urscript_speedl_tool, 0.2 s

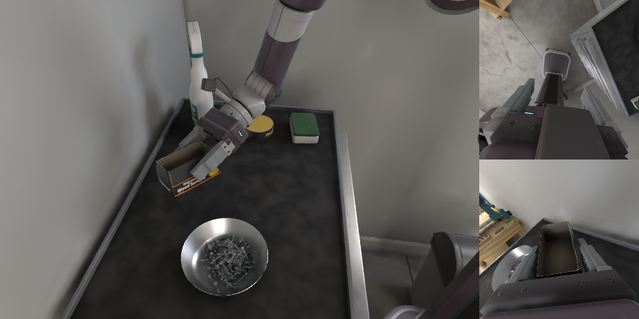R -106 433 459, -68 40 -62, -60 18 78, 71. L 345 241 124, 0 100 0, -58 0 81, 94. Camera 536, -1 68 74, 100 1 0

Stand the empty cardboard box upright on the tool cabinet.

speedl(in_tool([-0.088, 0.190, 0.009, -0.47, 0.01, -0.40]), a=5) # right
rq_move(71) # right
speedl(in_tool([0.000, 0.000, 0.000, 0.00, 0.00, 0.00]), a=5) # left
rq_move(0) # left
